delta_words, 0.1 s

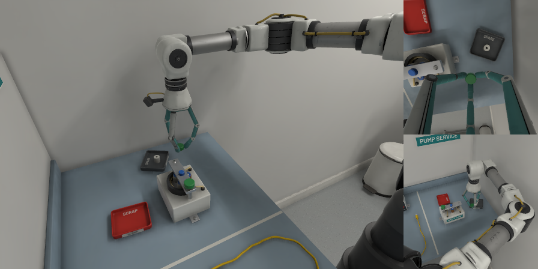R -72 455 609, 0 100 0, 25 0 97, 23, tips 0 -18 199, 15 9 199, -15 8 199. Base. Camera 550, 0 56 83, 100 0 0

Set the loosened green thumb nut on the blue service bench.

R right 2 down 53 away 12 cw 10 close 15t500509498i488493496m511493496 B500500500
